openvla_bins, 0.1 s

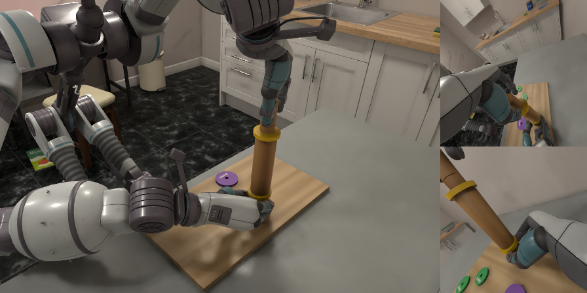R 83 121 782, 48 -1 88, 84 30 -45, 11, tips 23 36 153, 23 79 155, 9 56 79. L 95 -70 662, -2 84 55, -29 52 -80, 39, tips 22 -28 153, 34 -87 154, 9 -88 154. Camera 1411, 2 -84 -55

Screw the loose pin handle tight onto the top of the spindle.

128 128 128 128 128 128 0 128 128 128 128 128 128 128 128 128 128 128 128 128 128 128 84 128 128 128 128 128 128 128 128 128
